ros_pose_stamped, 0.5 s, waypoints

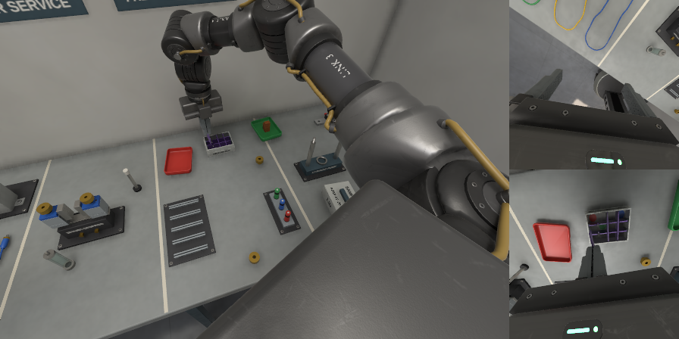R 641 -297 101, 0 0 -100, -26 -96 0, 1. L 471 388 243, 0 0 -100, 0 -100 0, 110. Base. Head -40 50. Camera 109 -49 582, 49 -41 -76, -64 -77 0
right_pose: {position: {x: 0.6415, y: -0.2972, z: 0.1010}, orientation: {x: -0.991, y: 0.132, z: 0.000, w: 0.002}}
right_gripper: {position: 0.0008}
left_pose: {position: {x: 0.4709, y: 0.3881, z: 0.2434}, orientation: {x: 1.000, y: 0.000, z: 0.000, w: 0.000}}
left_gripper: {position: 0.1100}
base: {forward: 0.0000, left: 0.0000, turn_left: 0.000}
head: {pan: -0.698, tilt: 0.871}

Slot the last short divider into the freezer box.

right_pose: {position: {x: 0.6557, y: -0.3159, z: 0.0737}, orientation: {x: -0.983, y: 0.185, z: -0.002, w: 0.001}}
right_gripper: {position: 0.0000}
left_pose: {position: {x: 0.4712, y: 0.3882, z: 0.2432}, orientation: {x: 1.000, y: 0.000, z: 0.000, w: 0.000}}
